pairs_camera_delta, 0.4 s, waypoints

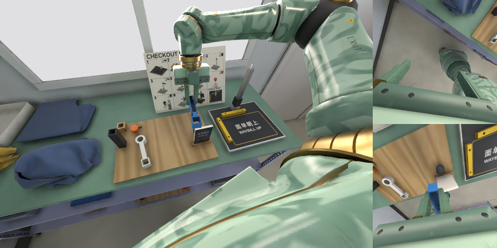R 19 -86 459, 4 78 63, 99 -11 8, 18. L -410 190 85, 0 61 79, 86 -40 31, 110. Base. Head -30 52. Camera 529, 0 -61 -79

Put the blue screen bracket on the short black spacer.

R: position x=+116 y=-91 z=-18 rotation rx=+2.7 ry=+17.0 rz=+21.8 grip=-18 | L: position x=+1 y=+0 z=+0 rotation rx=+0.0 ry=-0.1 rz=+0.0 | base forward=+0 left=+0 turn_left=+0.0
